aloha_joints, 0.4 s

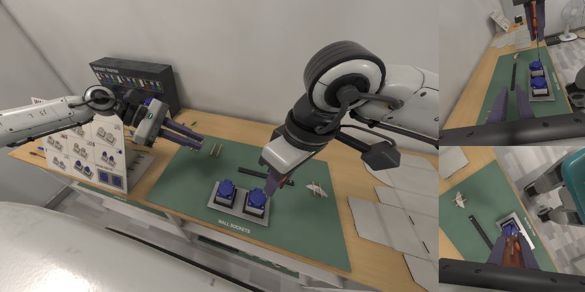R joints 92 23 -78 115 -83 101 -139, 347 -51 219, 0 0 -100, -79 62 0, 25. L joints 47 81 -53 117 -54 47 -69, 430 187 216, 26 -79 -55, -96 -18 -19, 20. Torso joints 379. Base. Camera 144 25 547, 64 21 -74, 31 -95 0
[0.827, 1.415, -0.918, 2.049, -0.941, 0.828, -1.201, 0.16, 1.608, 0.404, -1.359, 2.009, -1.442, 1.763, -2.425, 0.19, 0.379, 0.000, 0.000, 0.000]

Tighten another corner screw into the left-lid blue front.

[0.830, 1.412, -0.916, 2.046, -0.942, 0.833, -1.196, 0.16, 1.630, 0.425, -1.398, 2.030, -1.440, 1.717, -1.497, 0.00, 0.377, 0.000, 0.000, 0.000]
